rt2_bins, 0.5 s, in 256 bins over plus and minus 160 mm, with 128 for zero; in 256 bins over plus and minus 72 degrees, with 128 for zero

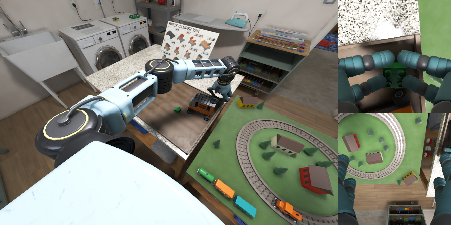R 547 -166 1300, 0 0 -100, 0 100 0, 112, tips 19 -66 131, 19 66 131, -19 66 131, -19 -66 131. L 665 133 931, 25 -4 -97, -15 -99 0, 2, tips 19 10 107, 19 -8 106, -19 -18 109, -19 18 109. Base. Head 40 53. Camera 113 48 1409, 46 39 -80, 64 -76 0

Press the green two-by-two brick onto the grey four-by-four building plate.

0 128 128 128 128 128 128 0 128 128 128 128 128 128 128 128 128 128 128 128 88 130 197 128 129 79 250 128 128 128 128 128 128 128 128 128 128 128 128 128 128 128 128 128
